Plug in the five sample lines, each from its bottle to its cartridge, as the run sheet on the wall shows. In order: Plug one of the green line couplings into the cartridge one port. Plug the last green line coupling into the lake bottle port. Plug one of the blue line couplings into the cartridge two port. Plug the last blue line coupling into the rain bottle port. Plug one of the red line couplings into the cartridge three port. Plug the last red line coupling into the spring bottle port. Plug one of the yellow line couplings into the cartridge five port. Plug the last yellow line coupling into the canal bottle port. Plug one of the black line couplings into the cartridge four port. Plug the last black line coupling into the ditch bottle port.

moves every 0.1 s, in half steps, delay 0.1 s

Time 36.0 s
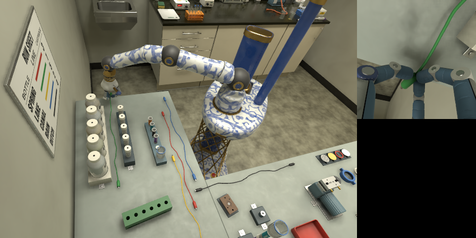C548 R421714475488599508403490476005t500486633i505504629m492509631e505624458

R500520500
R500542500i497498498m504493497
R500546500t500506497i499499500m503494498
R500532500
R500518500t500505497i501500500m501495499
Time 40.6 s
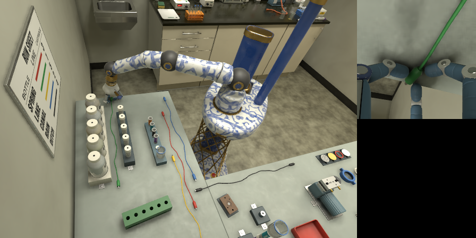C548 R420724479484598509403486479028t500479631i519511633m480511632e504632459

R501502496m504498500
R501502496t500503501i496497500m504498500
Rt500499501i496497500m504498500
Ri499499499m501499499
Rt500501499i496497497m504497497
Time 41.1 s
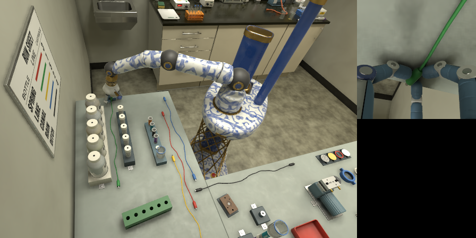C548 R420724479484598509403486479018t500483632i514509633m485509633e504631459

R501502499t500504497i493495494m506496495
Rt500505497i492495494m507496495
Rt500506498i493494495m505496497
hold
hold
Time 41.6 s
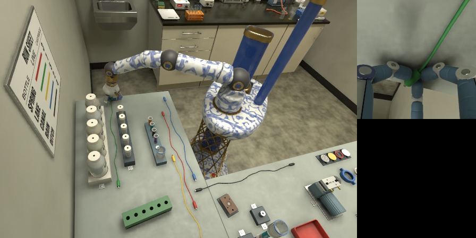C548 R420724479484598509403486479013t500484631i511508631m490507630e504631459

Rm502496498
hold
hold
Ri496493496m502495498
hold
hold
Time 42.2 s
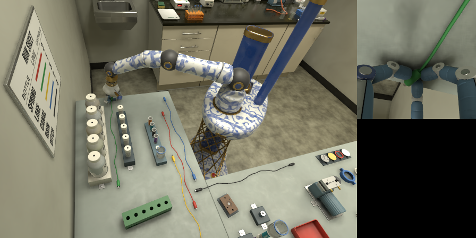C548 R420724479484598509403486479013t500484631i511508631m490507631e504631459

hold
hold
hold
R500498500
R500492500t500506497i496492497m501495498
R500480500
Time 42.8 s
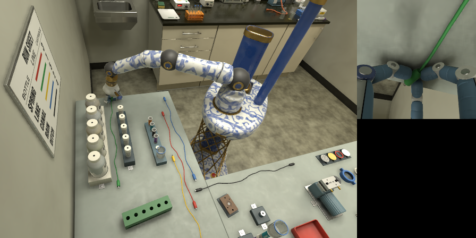C548 R420724479484598509403486479013t500483632i512508631m490507631e504631459

R500470500t500506496i498494497m499496499
R500458500t500505497i499495498m497497500
R500454500
R500468500t500506496
Rm500497499
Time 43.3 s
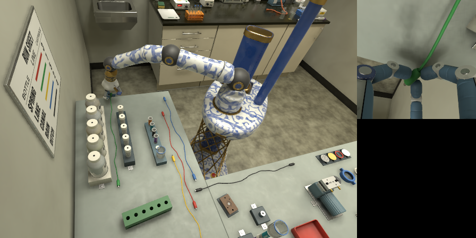C548 R420715479484598509403486479014t500483632i512507632m488507632e505624459

hold
hold
R500522500
R500542500
R500548500
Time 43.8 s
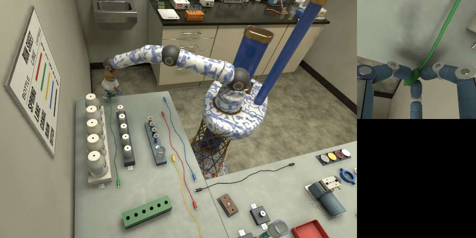C548 R420717479484598509403486479014t500483632i512508632m487507632e505625459

R500534500
R503518500
hold
R500500500
hold
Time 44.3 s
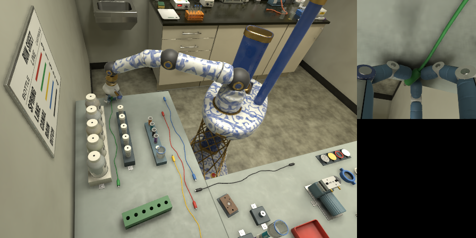C548 R420723479484598509403486479014t500483632i512508632m487507632e504630459

Rt500505497i499496498
Rt500502499i499499500m500499500
Rt500499500i501500500m499500500
Rt500499500i501500500m499501500
Rt500498500i502500500m498501500
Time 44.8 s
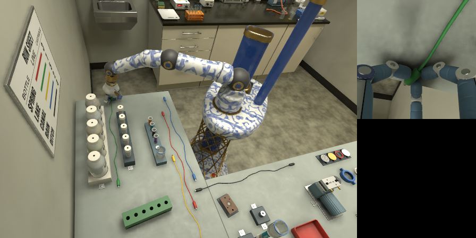C548 R420723479484598509403486479016t500482632i513509632m487507632e504630459

Rt500498500i503501500m497501500
Rt500494500i506503500m494503500
Rt500489500i511506500m489506501
Rt500489501i511506500m489507501
hold
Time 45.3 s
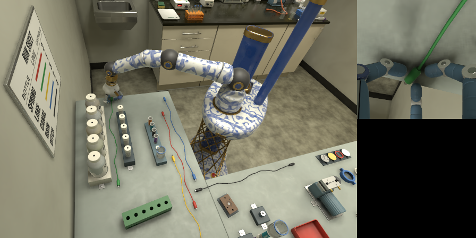C548 R420723479484598509403486479035t500473632i521512632m479512632e504630459

Rt500497500m496503500
Rt500499501i502501500
Rt500499500
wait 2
Rt500504500i496497500m504497500
R500496500
R500484500t500504500i496498500m504498500
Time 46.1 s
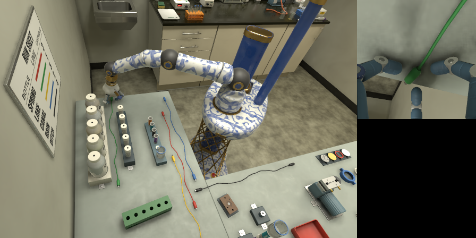C548 R420723479484598509403486479045t500469633i526515633m474515632e504630459

R500470500t500505500i496498500m504498500
R503464503t500503499i497498499m503498499
R503466506t500510495i487493492m513493492
R504466507t500503500i498499500m502499500
R506466508t500505498i492496496m508496496
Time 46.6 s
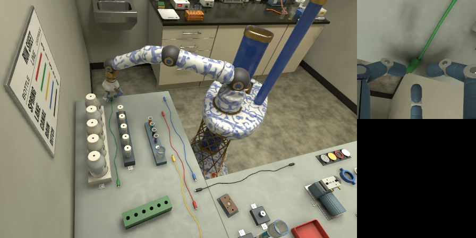C548 R421717479484598509403486479027t500477631i518511630m482510630e505625459

R506466508t500497503i505503504m495503504
R504470507499500499500i504502503
R503480503
hold
hold
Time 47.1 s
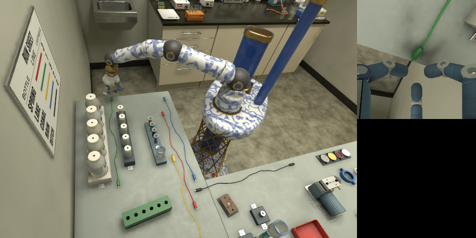C548 R422709481484598509403486479028t500477633i519511632m481511632e506619460

hold
R497528486500498494500
R494556475500498492500
R491566477500500492500
R494552489499500496500
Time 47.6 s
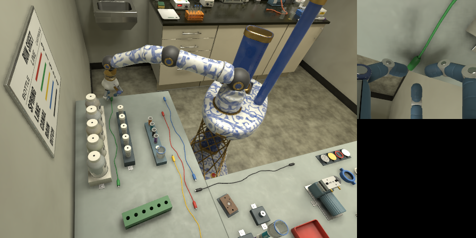C548 R421716478488599509403490478030t500477633i519511633m480512633e505626459

R497538497499500499500
R497528500
R499516501500500500500
hold
hold
